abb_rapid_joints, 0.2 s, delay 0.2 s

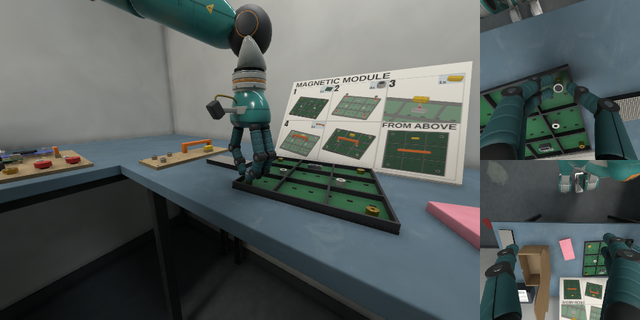R joints 143 77 -62 129 137 -101 3, 290 -150 1085, 0 0 -100, 0 100 0, 126, tips 0 -75 146, 12 74 147, -12 74 147. L joints 132 76 -109 122 -81 67 138, 440 202 835, 0 0 -100, 35 94 0, 19, tips 0 19 145, 12 -18 147, -12 -18 147. Torso joints 373. Base. Head 33 16. Camera 173 50 943, 81 52 -27, 54 -84 0
T_ROB_R: MoveAbsJ [143.2,76.6,-61.9,129.0,136.5,-101.4,2.7], vmax, fine, tool0;
T_ROB_R: g_MoveTo 126.1;
T_ROB_R: Set_thumb [0.0,-74.9,145.6];
T_ROB_R: Set_index [11.5,73.6,146.7];
T_ROB_R: Set_middle [-11.5,73.6,146.7];
T_ROB_L: MoveAbsJ [132.0,76.0,-108.8,122.3,-80.6,66.7,137.5], vmax, fine, tool0;
T_ROB_L: g_MoveTo 19.2;
T_ROB_L: Set_thumb [0.0,18.5,145.3];
T_ROB_L: Set_index [11.5,-17.8,146.7];
T_ROB_L: Set_middle [-11.5,-17.7,146.6];
Set_torso [372.7];
Set_base [0.0,0.0,0.0];
Set_head [32.6,15.6];

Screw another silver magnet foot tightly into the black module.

T_ROB_R: MoveAbsJ [143.1,76.6,-61.9,129.0,136.5,-101.3,2.6], vmax, fine, tool0;
T_ROB_L: MoveAbsJ [131.9,76.0,-108.9,122.6,-80.9,66.7,160.7], vmax, fine, tool0;
T_ROB_L: g_MoveTo 19.3;
T_ROB_L: Set_thumb [0.0,18.8,145.4];
T_ROB_L: Set_index [11.5,-17.6,147.0];
T_ROB_L: Set_middle [-11.5,-17.0,146.4];
Set_base [0.0,0.1,0.0];
Set_head [32.4,15.6];
